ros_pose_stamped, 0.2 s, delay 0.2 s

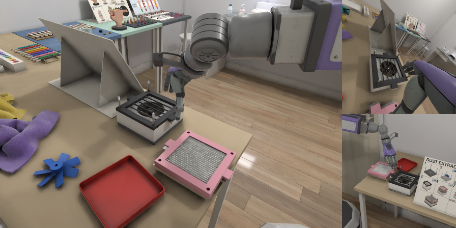R 628 95 910, 8 10 -99, 67 -74 -2, 93, tips 15 -21 116, 21 114 113, 4 115 117, -13 115 113, -28 111 91. Base. Camera 391 517 1216, 40 -71 -58, -85 -52 5
pose: {position: {x: 0.6281, y: 0.0953, z: 0.9103}, orientation: {x: -0.933, y: -0.356, z: -0.053, w: 0.031}}
gripper: {position: 0.0931}
thumb: {thumb_x: 0.0148, thumb_y: -0.0207, thumb_z: 0.1165}
index: {index_x: 0.0214, index_y: 0.1141, index_z: 0.1125}
middle: {middle_x: 0.0037, middle_y: 0.1150, middle_z: 0.1167}
ring: {ring_x: -0.0126, ring_y: 0.1154, ring_z: 0.1135}
little: {little_x: -0.0283, little_y: 0.1108, little_z: 0.0914}
base: {forward: 0.0000, left: 0.0000, turn_left: 0.000}

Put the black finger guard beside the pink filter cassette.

pose: {position: {x: 0.6404, y: 0.0943, z: 0.9095}, orientation: {x: -0.718, y: -0.694, z: -0.037, w: 0.047}}
thumb: {thumb_x: 0.0149, thumb_y: -0.0206, thumb_z: 0.1165}
index: {index_x: 0.0215, index_y: 0.1139, index_z: 0.1128}
ring: {ring_x: -0.0125, ring_y: 0.1162, ring_z: 0.1134}
little: {little_x: -0.0286, little_y: 0.1101, little_z: 0.0918}
